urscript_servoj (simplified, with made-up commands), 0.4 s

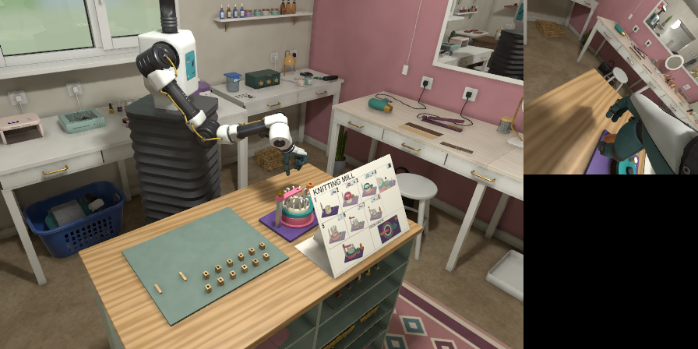R joints 29 -6 82 28 -90 -57, 540 -82 929, 5 1 -100, 44 90 3, 45, tips 15 17 125, 24 77 126, 7 76 126, -10 40 66, -21 39 59. Torso joints 446. Base. Camera 753 -1387 1672, -22 83 -51, 96 27 2
servoj([0.5100, -0.0994, 1.4352, 0.4906, -1.5673, -1.0017])
rq_move(137)
set_thumb([0.015, 0.017, 0.125])
set_index([0.024, 0.077, 0.126])
set_middle([0.007, 0.076, 0.126])
set_ring([-0.010, 0.040, 0.066])
set_little([-0.021, 0.039, 0.059])
set_torso([0.446])
set_base([0.000, 0.000, 0.0000])

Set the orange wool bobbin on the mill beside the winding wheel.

servoj([0.4432, -0.1081, 1.5528, 0.5270, -1.6908, -1.0786])
rq_move(136)
set_thumb([0.015, 0.016, 0.125])
set_little([-0.022, 0.039, 0.059])
set_base([0.000, 0.000, 0.0003])
